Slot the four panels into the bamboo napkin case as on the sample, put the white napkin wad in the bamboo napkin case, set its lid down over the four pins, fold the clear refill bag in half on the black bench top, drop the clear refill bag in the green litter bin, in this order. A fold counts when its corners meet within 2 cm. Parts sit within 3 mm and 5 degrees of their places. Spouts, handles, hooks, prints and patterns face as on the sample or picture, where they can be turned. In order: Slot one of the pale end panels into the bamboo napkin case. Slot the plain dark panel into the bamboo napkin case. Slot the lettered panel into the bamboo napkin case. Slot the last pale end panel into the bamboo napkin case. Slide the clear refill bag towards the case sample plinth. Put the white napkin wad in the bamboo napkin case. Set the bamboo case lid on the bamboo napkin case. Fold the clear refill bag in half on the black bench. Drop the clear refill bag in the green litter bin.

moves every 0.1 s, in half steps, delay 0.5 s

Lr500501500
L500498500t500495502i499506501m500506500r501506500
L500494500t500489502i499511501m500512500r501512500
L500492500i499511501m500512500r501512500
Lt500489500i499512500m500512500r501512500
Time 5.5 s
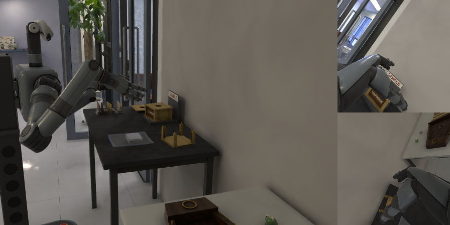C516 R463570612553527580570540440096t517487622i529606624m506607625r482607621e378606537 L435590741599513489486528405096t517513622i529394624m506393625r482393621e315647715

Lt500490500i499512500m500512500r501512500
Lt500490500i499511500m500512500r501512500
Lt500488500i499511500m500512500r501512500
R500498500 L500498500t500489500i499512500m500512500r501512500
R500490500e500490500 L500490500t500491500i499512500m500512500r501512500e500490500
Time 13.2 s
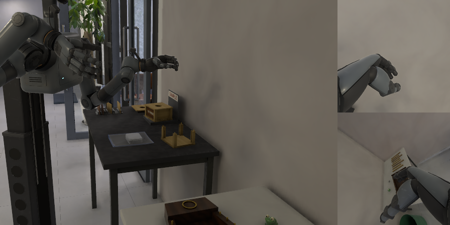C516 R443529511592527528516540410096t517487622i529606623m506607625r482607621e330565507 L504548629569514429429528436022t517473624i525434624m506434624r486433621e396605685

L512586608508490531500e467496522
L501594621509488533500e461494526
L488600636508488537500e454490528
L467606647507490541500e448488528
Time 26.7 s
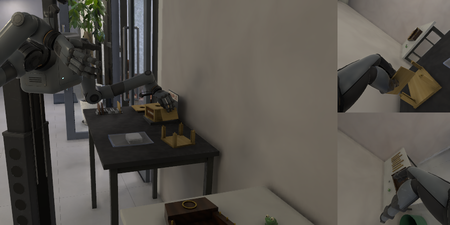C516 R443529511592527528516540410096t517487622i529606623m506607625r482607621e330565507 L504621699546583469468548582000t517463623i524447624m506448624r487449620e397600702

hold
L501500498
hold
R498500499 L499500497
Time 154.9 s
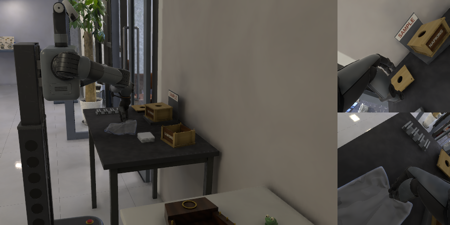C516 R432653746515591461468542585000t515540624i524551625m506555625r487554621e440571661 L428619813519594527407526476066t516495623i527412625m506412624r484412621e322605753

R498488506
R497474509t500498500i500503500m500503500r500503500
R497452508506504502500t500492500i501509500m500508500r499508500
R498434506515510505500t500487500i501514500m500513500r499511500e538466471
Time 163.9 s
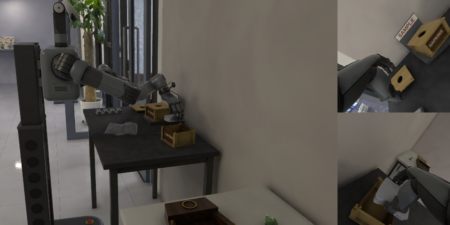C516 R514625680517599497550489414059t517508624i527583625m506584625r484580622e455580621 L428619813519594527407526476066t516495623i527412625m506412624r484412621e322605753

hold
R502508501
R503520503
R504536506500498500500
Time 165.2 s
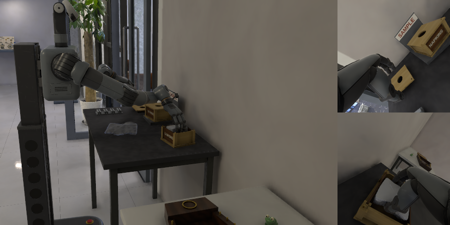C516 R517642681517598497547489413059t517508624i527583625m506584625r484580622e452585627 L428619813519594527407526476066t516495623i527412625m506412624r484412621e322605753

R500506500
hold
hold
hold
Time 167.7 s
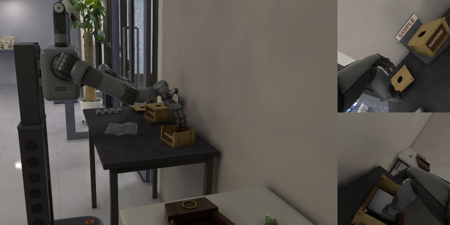C516 R516631681517598497547489413081t517498624i528595625m506596625r483596621e454581625 L428619813519594527407526476066t516495623i527412625m506412624r484412621e322605753

R499488472498490499500t500510500i499490500m500490500r501489500 L521494518495500502500
R501482449497482497500t500511500i499489500m500489500r501488500 L541492534490500503500
R500476428496474494500t500510500i499489500m500488500r501488500e507492396 L560492547485498505500
R499474413494468492500t500510500i499489500m500488500r501488500e501484377 L573492558483498507500
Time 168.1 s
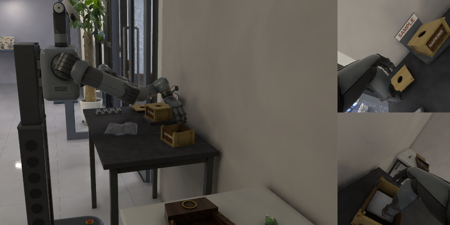C516 R516629681517598497547489413081t517498624i528595625m506596625r483596621e454581625 L428619813519594527407526476066t516495623i527412625m506412624r484412621e322605753

R499476406494466492500t500509500i499490500m500489500r500495500e489480371 L580496562482498509500
R499480402494466492500t500509500i500495500m500494500r500495500e477474373 L581502565480498508500
R499486402494464492500t500500499m500498499r500497500e465466373 L582508567481498506500
R496494403494464492500t500504499i500495499m500497499e454462380 L580516567481498506500
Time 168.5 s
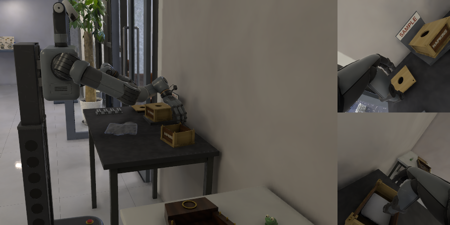C516 R516627676519598497554487417064t517506624i527586625m506587625r484586621e456581616 L433618817518596523406524475066t516495623i527412625m506412624r484412621e327604759

R498498404494466492500t500502500i500498500m500499500e445454387 L575524563483498507500
R499502408494468492500t500503500i500498500m500499500 L554544545488500504500
R499506419496472492500t500501500i500501500 L530564523496500501500
R497506442498478495500 L510572508
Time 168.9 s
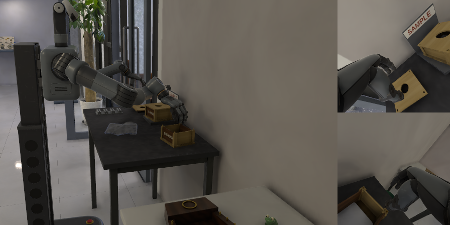C516 R517622656526597499572480433041t517517624i526575625m506574625r485576621e453577588 L450618830512599509405514471066t516495623i527412625m506412624r484412621e348598774

R498502465499486496500 L502568501
R499502485 L500554500500500500500
L502538501
L502518501
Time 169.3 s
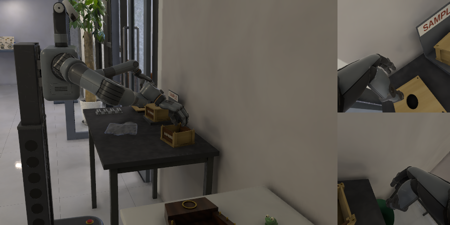C516 R516621635532595502585472455036t517520624i526572625m506573625r485574621e442567564 L465624842507600496405505469066t516495623i527412625m506412624r484412621e372589780

hold
hold
hold
hold
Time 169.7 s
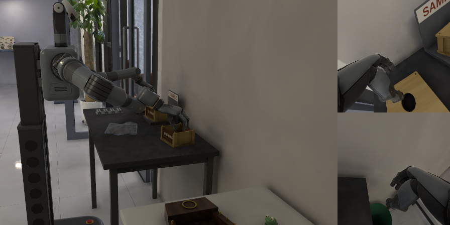C516 R516622627535594505589469465036t517520623i526573625m506573624r485573621e435563556 L466638843507600495405505468066t516495623i527412625m506412624r484412621e377591777

L499512502
L501526503
L501536503
L501540504
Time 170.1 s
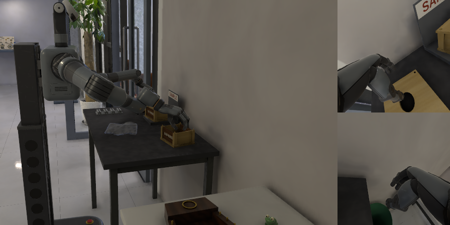C516 R516622627534594505589469465036t517520623i526573625m506573624r485573621e435563556 L466640843507600495405505468066t516495623i527412625m506412624r484412621e377592777

L499536502
L500528500
L500520500
L500514500
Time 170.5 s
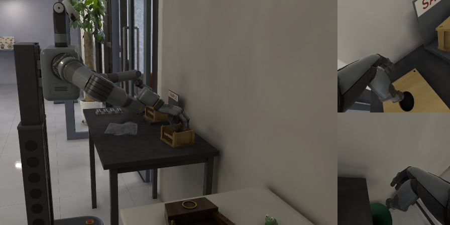C516 R516622627535594505589469465036t517520623i526573625m506573624r485573621e435563556 L466643844507600495405505468066t516495623i527412625m506412624r484412621e378592777

hold
hold
hold
L498502499
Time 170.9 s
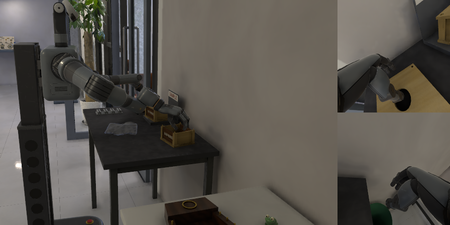C516 R516622627534594505589469465036t517520623i526573625m506573624r485573621e435563556 L466650844507600495405505469066t516495623i527412625m506412624r484412621e381592776

L498506499t501495500i500503500m500503500r500503500
Lt501493500i499505500m500505500r500505500
Li499505500r500505500
Lt500495500i500505500m500505500r500505500
Lt500496500i500505500m500505500r500505500
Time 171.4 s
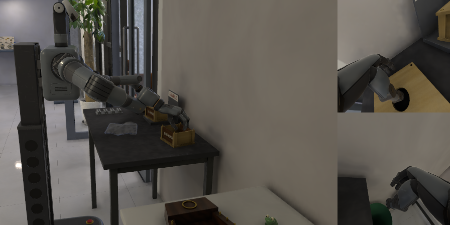C516 R516622627534594505589469465036t517520623i526573625m506573624r485573621e435563556 L466652844507600495405505468066t516495623i527412625m506412624r484412621e381592775

Lt500496500i500505500m500505500r500505500
Lt500496500i500505500m500505500r500505500
Lt500496500i500505500m500504500r500505500
Lt500496500i500505500m500504500r500505500
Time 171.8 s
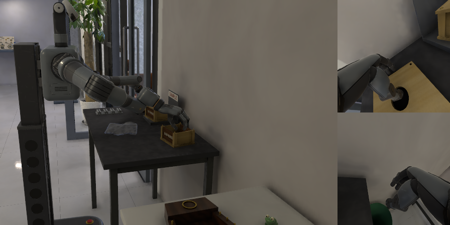C516 R516622627534594505589469465036t517520623i526573625m506573624r485573621e435563556 L466653844507600495405505468055t517488623i527417625m506417624r484417621e381592775

Li500502500m500504500r500505500
Lt500501500i500499500m500504500r500505500
Lt500498500i500502500m500499500r500501500
Lt500491499i500505499m500500499r500501500
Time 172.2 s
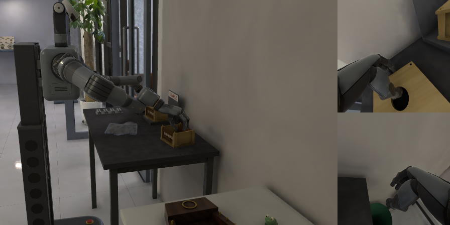C516 R516622627535594505589469465036t517520623i526573625m506573624r485573621e435563556 L466653844507600495405505468046t517485623i526422625m506422624r485422621e381592775

Lt500485498i499508499m500501500r500501500
Lt501485498i499508499m500503500r500503499
Lt501485498i499509499m500504500
Lm500505499
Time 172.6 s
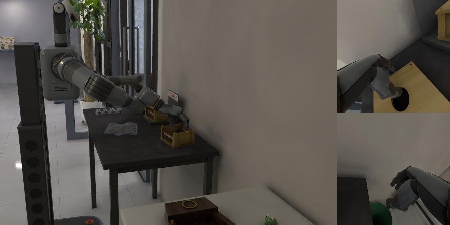C516 R516622627535594505589469465036t517520623i526573625m506573624r485573621e435563556 L466653844507600495405505468043t517485624i526424625m506426624r485427621e381592775

hold
Lm500504499
L500498500
L500488500
L500476500
L499458502
L500446500
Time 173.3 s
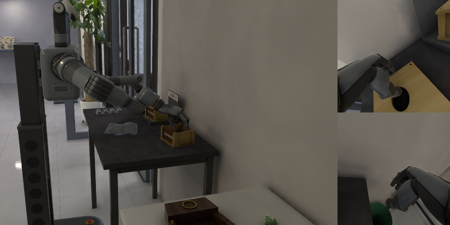C516 R516622627535594505589469465036t517520623i526573625m506573624r485573621e435563556 L466653844507600495405505468040t517482624i526426625m506426624r485427621e381592775

L500450500
L500468500
L500484500
hold
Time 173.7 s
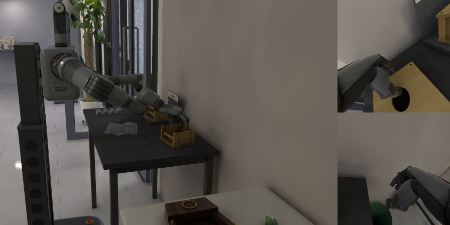C516 R516622627534594505589469465036t517520623i526573625m506573624r485573621e435563556 L466649844507600495405505468040t517483624i526426625m506426624r485427621e380592776

hold
hold
L500486500
L501470498
